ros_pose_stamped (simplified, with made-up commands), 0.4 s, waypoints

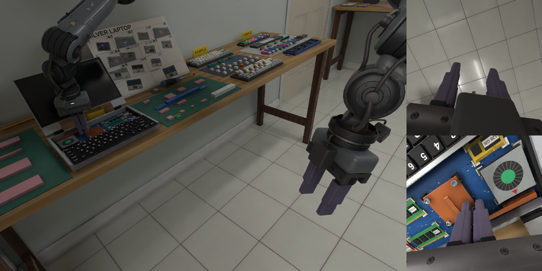R 621 -416 25, 0 0 -100, 80 -60 0, 7. L 650 322 78, 19 -18 -97, -70 -72 0, 43. Base. Camera 1021 334 446, -69 -46 -55, -51 86 -8
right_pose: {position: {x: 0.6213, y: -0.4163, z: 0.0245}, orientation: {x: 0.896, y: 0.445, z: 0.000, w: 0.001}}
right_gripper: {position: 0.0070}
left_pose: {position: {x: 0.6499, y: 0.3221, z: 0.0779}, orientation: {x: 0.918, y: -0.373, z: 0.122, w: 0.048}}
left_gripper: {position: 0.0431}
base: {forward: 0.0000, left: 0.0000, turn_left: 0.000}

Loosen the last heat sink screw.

right_pose: {position: {x: 0.6205, y: -0.4169, z: 0.0245}, orientation: {x: 0.797, y: 0.605, z: 0.000, w: 0.001}}
right_gripper: {position: 0.0220}
left_pose: {position: {x: 0.6496, y: 0.3217, z: 0.0774}, orientation: {x: 0.918, y: -0.373, z: 0.122, w: 0.048}}
